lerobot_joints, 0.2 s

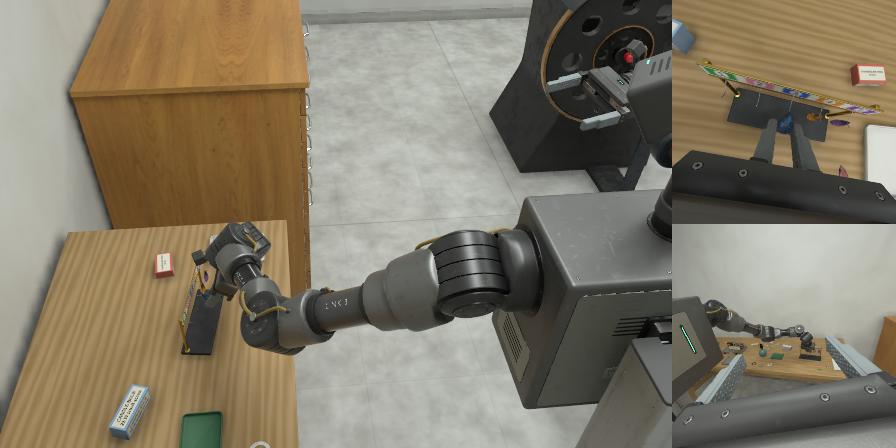R joints 63 28 -27 104 -66 33 -115, 481 -45 573, -24 97 -7, 96 24 12, 110. L joints 21 47 -2 64 -56 -70 -53, 482 694 91, 7 49 -87, 99 -11 2, 21. Torso joints 877. Camera -502 503 1184, 74 -8 -67, -10 -100 1
{"right_j1.pos": 63.3, "right_j2.pos": 27.6, "right_j3.pos": -27.1, "right_j4.pos": 103.5, "right_j5.pos": -66.3, "right_j6.pos": 33.0, "right_j7.pos": -115.3, "right_grip.pos": 100, "left_j1.pos": 21.5, "left_j2.pos": 46.7, "left_j3.pos": -2.2, "left_j4.pos": 64.2, "left_j5.pos": -56.0, "left_j6.pos": -70.2, "left_j7.pos": -53.0, "left_grip.pos": 19, "t1.pos": 877.2}

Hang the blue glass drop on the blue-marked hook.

{"right_j1.pos": 63.3, "right_j2.pos": 27.6, "right_j3.pos": -27.1, "right_j4.pos": 103.5, "right_j5.pos": -66.3, "right_j6.pos": 33.1, "right_j7.pos": -115.4, "right_grip.pos": 100, "left_j1.pos": 21.0, "left_j2.pos": 46.8, "left_j3.pos": -3.8, "left_j4.pos": 65.2, "left_j5.pos": -53.8, "left_j6.pos": -70.7, "left_j7.pos": -52.6, "left_grip.pos": 15, "t1.pos": 877.2}
